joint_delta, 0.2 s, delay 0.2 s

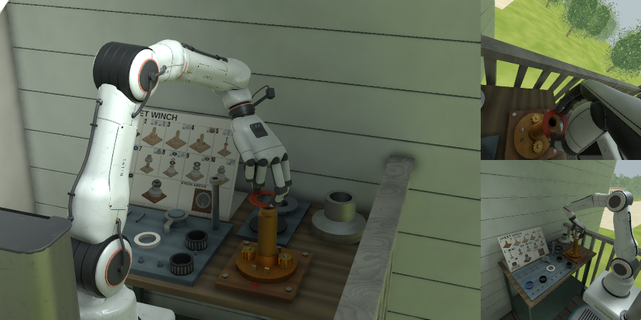R joints 9 17 96 -63 104 93, 530 -201 232, 3 2 -100, -61 -79 -3, 54, tips 21 29 176, 33 102 178, 9 107 178, -14 61 80, -31 59 73. Torso joints 500. Base. Camera -803 -580 952, 86 29 -42, 32 -95 1

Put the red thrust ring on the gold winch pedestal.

R510522515503460512485t501511498i500498500m500494499r500500500l500500500 B500500500
